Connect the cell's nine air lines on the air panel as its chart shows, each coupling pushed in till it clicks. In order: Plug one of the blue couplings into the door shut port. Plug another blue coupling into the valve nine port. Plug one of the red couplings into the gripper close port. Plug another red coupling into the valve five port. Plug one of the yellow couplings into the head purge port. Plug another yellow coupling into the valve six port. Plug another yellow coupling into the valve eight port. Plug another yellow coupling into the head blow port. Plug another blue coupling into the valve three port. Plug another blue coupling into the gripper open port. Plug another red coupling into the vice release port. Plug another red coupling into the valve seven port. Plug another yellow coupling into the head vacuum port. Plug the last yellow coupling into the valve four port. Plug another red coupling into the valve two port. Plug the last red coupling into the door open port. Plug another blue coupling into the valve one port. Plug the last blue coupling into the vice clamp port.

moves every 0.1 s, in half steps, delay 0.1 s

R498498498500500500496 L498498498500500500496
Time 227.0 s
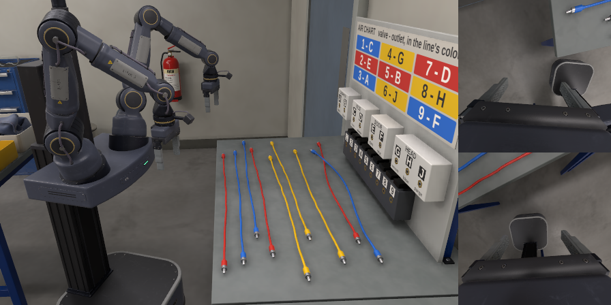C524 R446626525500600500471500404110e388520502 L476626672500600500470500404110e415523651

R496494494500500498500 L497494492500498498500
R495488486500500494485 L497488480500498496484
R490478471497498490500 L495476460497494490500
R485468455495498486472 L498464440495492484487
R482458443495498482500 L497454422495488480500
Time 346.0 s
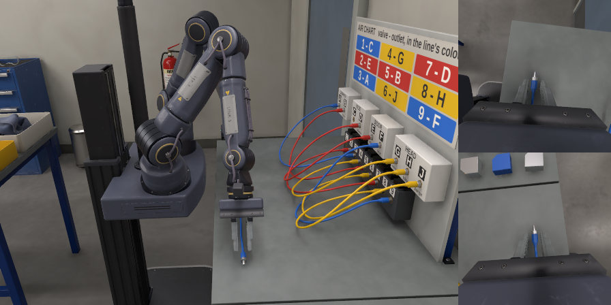C524 R503651441501586450400500499024e498534511 L501651608498587550600500503024e476526572

hold
R500498502
hold
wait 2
R498510502 L498510502
R498522502 L498524502500502500500
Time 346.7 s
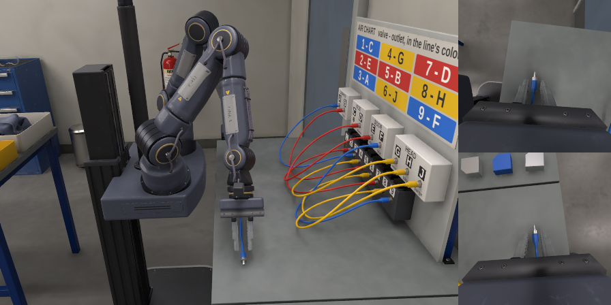C524 R503651441501586450400500499024e498534511 L501651608499587550600500503024e476526573

R498528502 L498530502
R498526502 L498526500500502500500
L498516500
R498504500
hold
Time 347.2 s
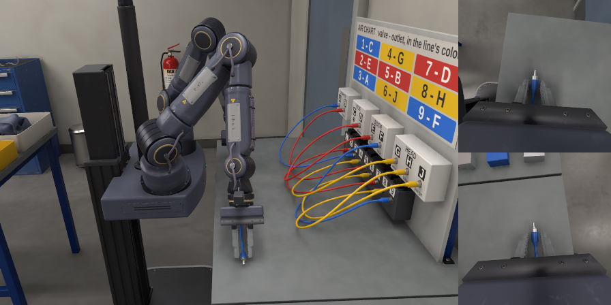C524 R503657441501586450400500499024e503538510 L501657608499586550600500502024e481532566

R498500500500500500476 L498498502500500500476
hold
hold
L498500500
hold
hold
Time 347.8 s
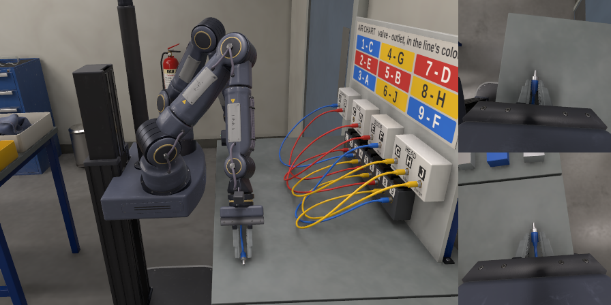C524 R503657441500586450400500499014e503538509 L501657608499586550600500502014e481532567

hold
hold
R498486502 L498488500
R500472502 L498474500
R500450506500498500500 L500452500500502500500
R505432510500496500500 L506432500500506500500
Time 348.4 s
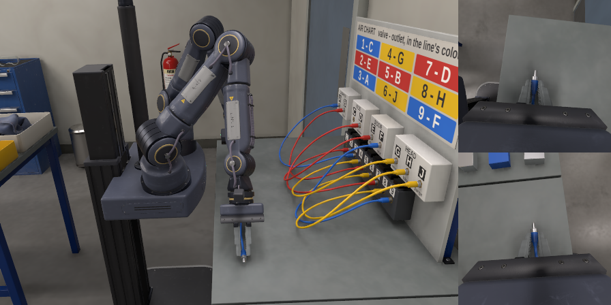C524 R503654441501587450400500499014e501536510 L501655608499587550600500502014e479529569

R519420517500488500500 L520420503500514500500
R534412524500478500500 L535414508500522500500e436454591
R548410531498470500500 L547410513500530500500
R554408534498464500500 L557408514502536498500
R559406536498462500500 L561408514502538498500
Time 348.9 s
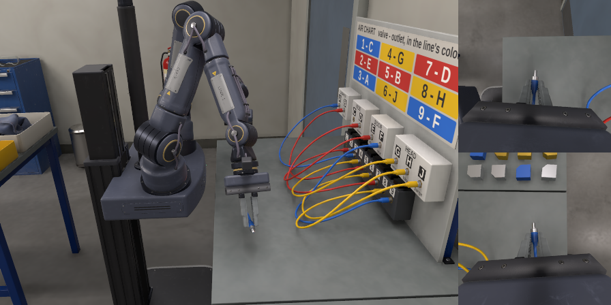C524 R510634446509587451401500484014e479523519 L508634609507587549599500486014e462517590

R561406536500462500500 L561406512502538500500
R559408538500464500500 L559406514502536500500
R561408540500462500500 L561408512502538500500
R561416544500462500500 L561420506502538500500
R561428548500462500500 L564436496502538500500
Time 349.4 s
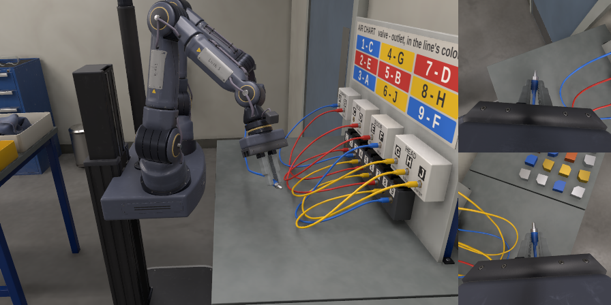C524 R526609457524587457413500451014e456516517 L524610612523587544589500454014e451515612

R564452560500462500500 L567464477502538502500
R569472572500462498500 L570490461504538504500
R571488579500462498500 L573510451506538506500
R570494582500462498500 L573518449506538504500
R570494584500462500500 L571522447506538504500
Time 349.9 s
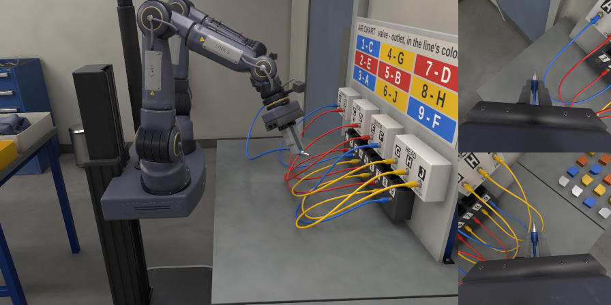C524 R544598474538587467435500424014e453515511 L542602606534587537567505426014e457515607

R570494587500462500500 L570522445506538504500
R568494586502462500500 L570522445506538504500
R568494588502462498500 L572520445506538502500
R568494586502462498500 L572520443508538501500
R568494586500462498500 L570522445508538501500
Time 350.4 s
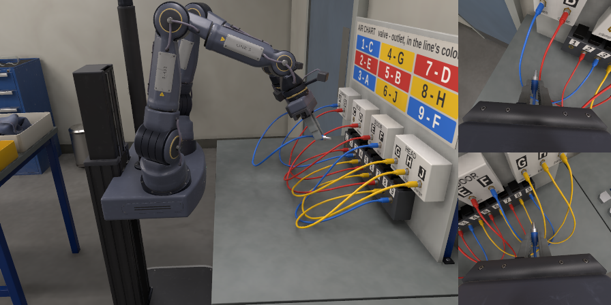C524 R563597497547587482465500406014e463517511 L562608591542586529538513408014e472520595

R566494584500462500500 L571522447508538501500
R562494580500464500500 L569526451506536500500
R548496563502472500500 L566538466504528500500
R535496548502480498500 L563554480504520500500
R518498525500488498500 L558572500502512500500
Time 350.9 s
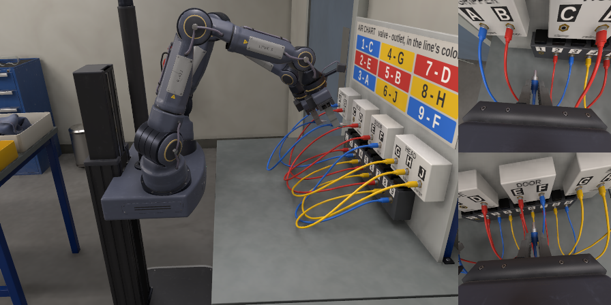C524 R580596518550587498496500400014e476521512 L582616578549585520506519402014e488528589

L553584512
R498498502 L545582519
L537570516
L527548512
L517526507
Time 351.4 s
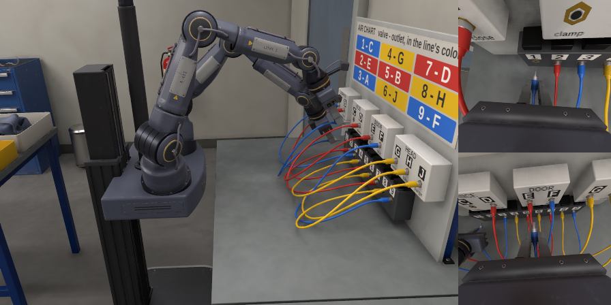C524 R582596521550586501502500400014e478522512 L596637581549585518501520402014e504542586

L506510504
hold
hold
hold
hold
L508498499502500498500
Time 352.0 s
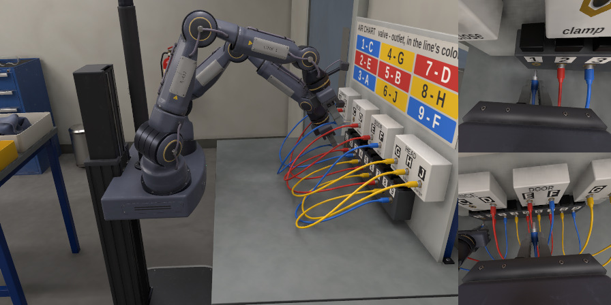C524 R582596521550586500501500400014e478522513 L598640582550585518501520402014e506545586

L520498499502502496500
L522498501500502496500
L518498501
L518496501
L520496501
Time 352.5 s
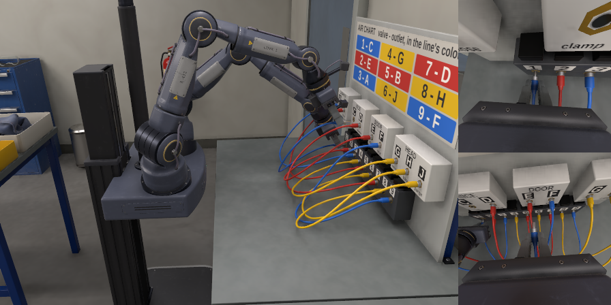C524 R582596521550586500501500400014e478522513 L602640582551584518501521402014e508548586

L524496500
L524496500
L524496500
L514496499
L506496500
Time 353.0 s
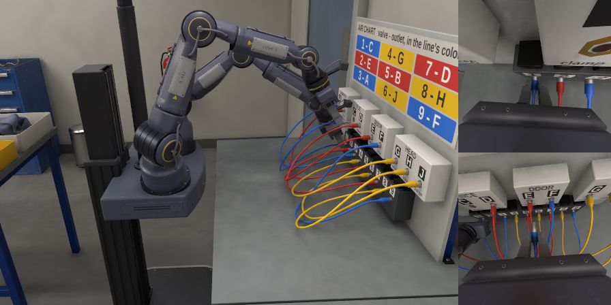C524 R582596521550586500501500400014e478522513 L605640582550585518501521402014e511551587

L498498500
L496498500
hold
hold
L498498500500500498510
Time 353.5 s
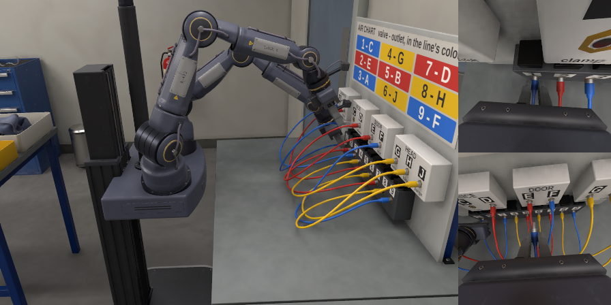C524 R582596521550586500501500400014e478522513 L605640582551584518501521402014e510549587

hold
hold
L498498500500500500500
L496496500
L490484497
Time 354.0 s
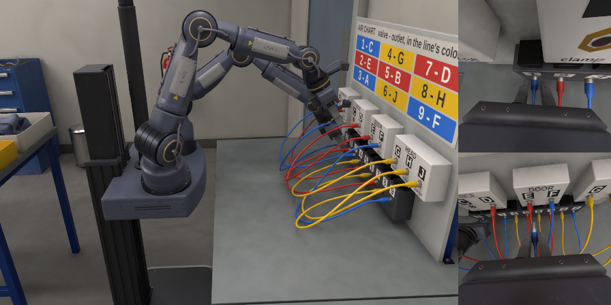C524 R582596521550586500501500400014e478522513 L605640582552584518501521402024e510549586

L480468493
L465444488
L451424485
L443410482
L441406482
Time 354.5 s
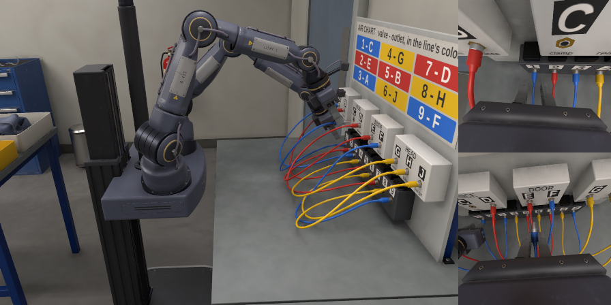C524 R582596521550586500501500400014e478522513 L597627579552584518501521402024e502541587

L441412490500498500500
R498498502 L440416502498494500500
R499500514 L444436530498488502500
R502502530 L446454562496482502500
R508504554 L450470588494478500500
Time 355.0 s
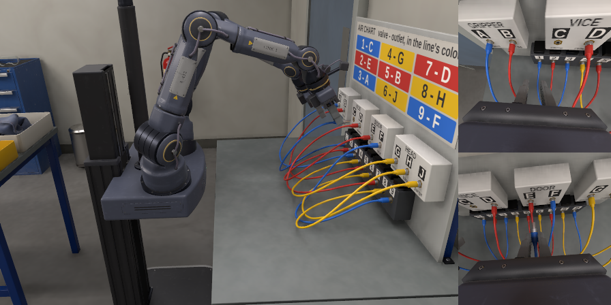C524 R582596523550586500501500400014e478522513 L582607581551584520507519402024e485526592

R511506571 L451478600492474501500
R512508585 L451482604492474501500
R512510591502500500500 L451482604492474499500
R512510595 L449482604492472499500
R515512597 L449482604492472499500
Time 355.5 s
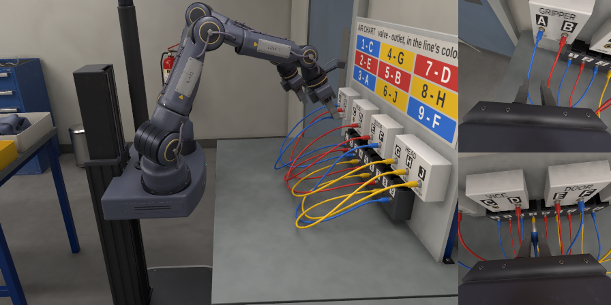C524 R586599544550587501501500400014e482527524 L569601607546585525529512405024e473520605

R516514591 L451482604494472498500
R517518581 L451482604494474498500
R523524567 L449480604494474498500
R525528548 L451480600494474498500
R530532526 L452482595494474496500
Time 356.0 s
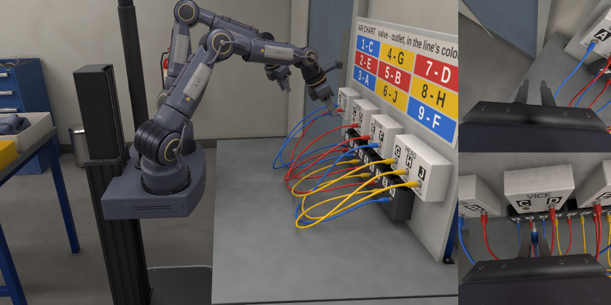C524 R591604566550587501501500400014e488537538 L556597635541586529551505414024e460517618

R533530510 L456484587494476496500
R526522502 L466486566496482498500
R518512499 L479490542498488498500
L489494519
hold
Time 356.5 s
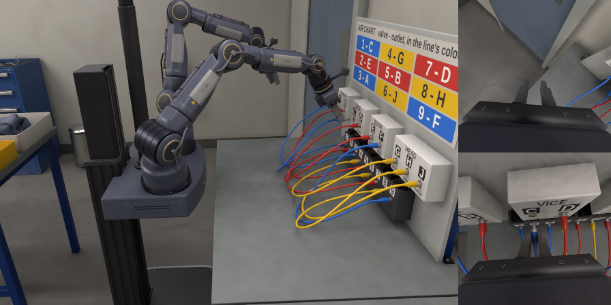C524 R598610568550587501501500400014e496545541 L547594653538587532565499424024e451518625

L498498498
R498498498
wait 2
L498496496
R498498496 L498496494
hold
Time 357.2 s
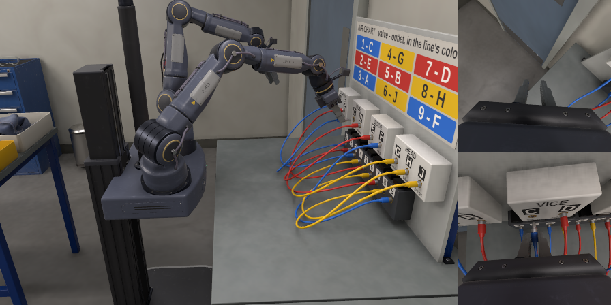C524 R598610568550586501501500400014e496545541 L547594653538587532565500424024e451518625

hold
hold
R508498499
R516496501500500498500
R520498499
R518498499
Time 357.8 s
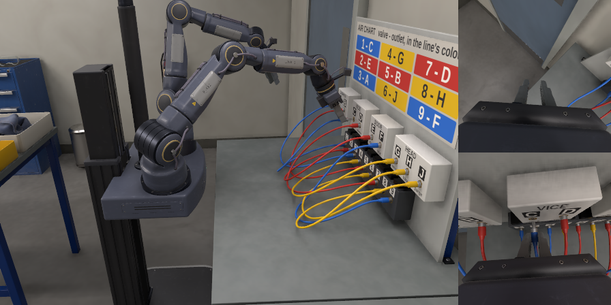C524 R600610569551586501501500400014e498547541 L547594653538587532565500424024e451518625

R518498499 L498498498
R520496497
R524496496
R522496497
R522496497
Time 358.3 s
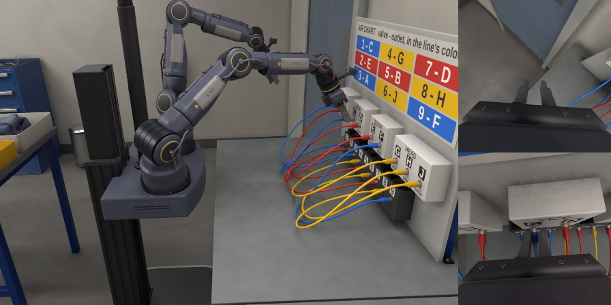C524 R604610569549587501501500400014e502552540 L547594653538587532565500424024e451518625

hold
R504496496
R498498496
R496498496
hold
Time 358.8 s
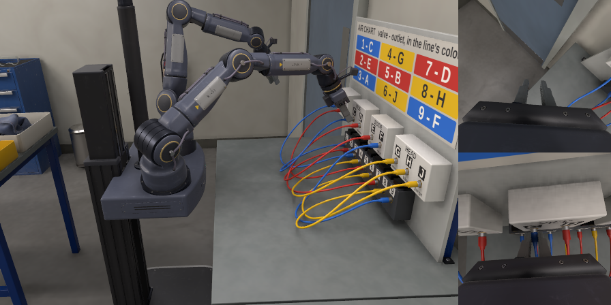C524 R605610569550587501502500400014e503552540 L547594653538587532565500424024e451518625

hold
hold
hold
R496496496
R494496494
hold
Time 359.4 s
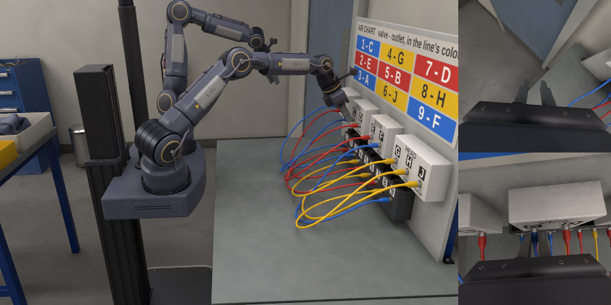C524 R605610569551586501502500400014e502551540 L547594653538587532565500424024e451518625

hold
R494496496500500500510
hold
hold
hold
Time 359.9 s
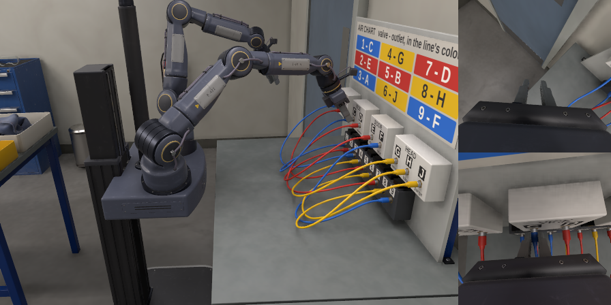C524 R605610569551586502502501400014e502551540 L547594653538587532565500424024e450518625

hold
hold
hold
R492490497
R484474495
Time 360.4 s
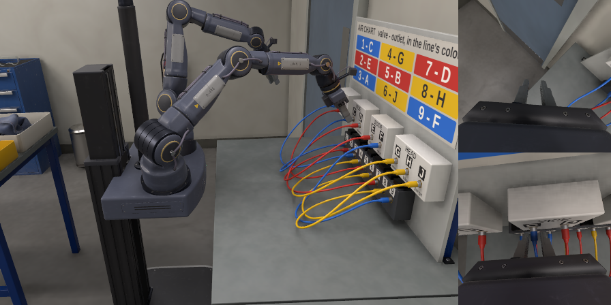C524 R604610568551586501502500400024e501550540 L547594653538587532565500424024e451518625

R465456488e468464500
R448448477
R435454456
R427468435498502500503
R423478423
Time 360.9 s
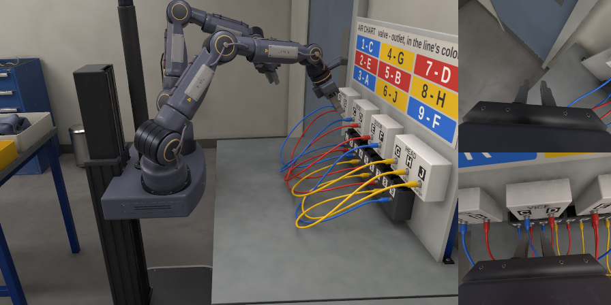C524 R593600562551586501502500400024e491538538 L547594653538587532565500424024e451518625

R421482421500500502500
R418484419
R418484417
R418484419
R422484419
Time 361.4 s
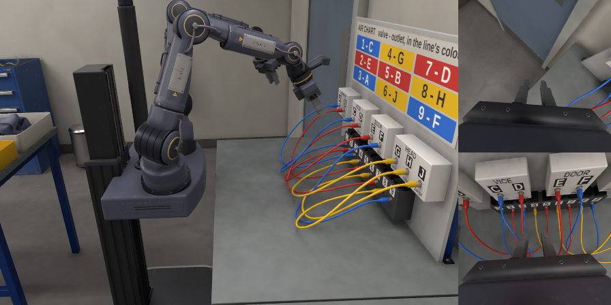C524 R572595541551586501502500400027e472522523 L547594653538587532565500424024e451518625

R422482419
R420482417498502502503
R420482419
R423484421e429494403
R435486432e444502406
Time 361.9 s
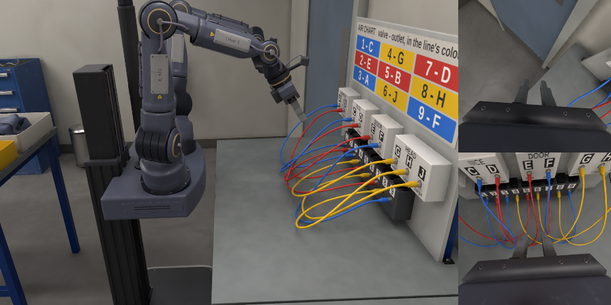C524 R552591520551586501502500400028e453514501 L547594653538587532565500424024e451518625

R450490449e462510412
R463490460
R466492464
R468494466e516552357
R472494468
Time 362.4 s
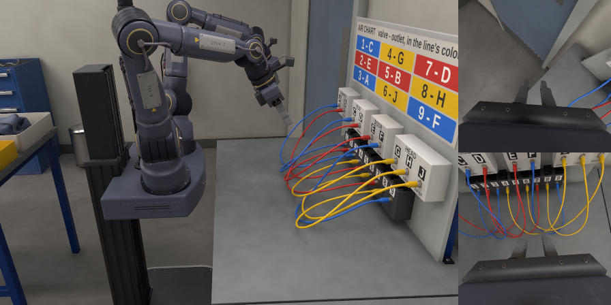C524 R540589508550587501502500400030e445519471 L547594653538587532565500424024e451518625

R480492477500502500500
hold
hold
hold
hold
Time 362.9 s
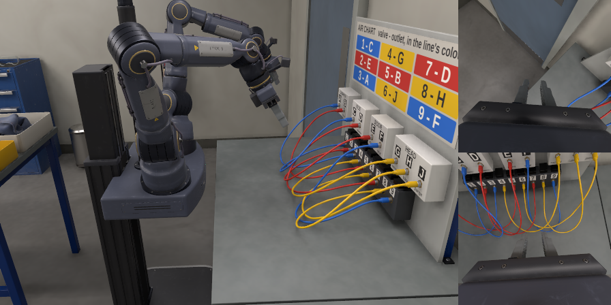C524 R537589504550587501501500400030e447526456 L547594653538587532565500424024e451518625

hold
R498498500
R498498502
hold
R498498502
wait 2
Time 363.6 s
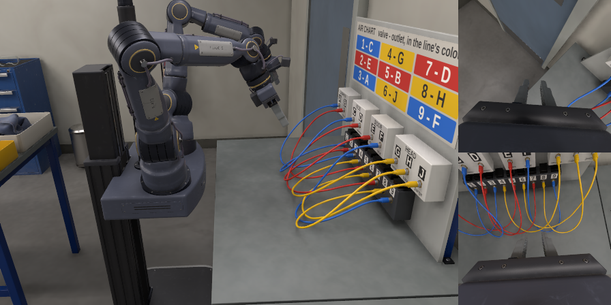C524 R537589505550587501501500400030e447526457 L547594653538587532565500424024e451518625

hold
hold
hold
hold
hold
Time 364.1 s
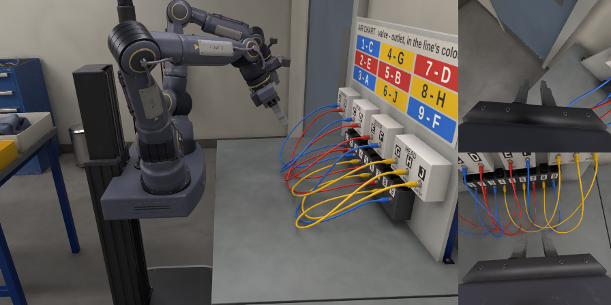C524 R537588505550587501501500400030e447526457 L547594653538587532565500424024e451518625

hold
hold
hold
hold
hold
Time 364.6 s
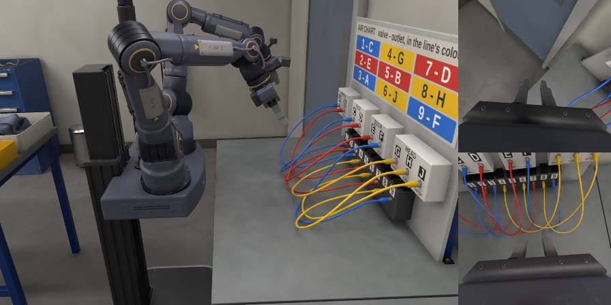C524 R537588505550587501501500400030e447526457 L547594653538587532565500424024e451518625

done
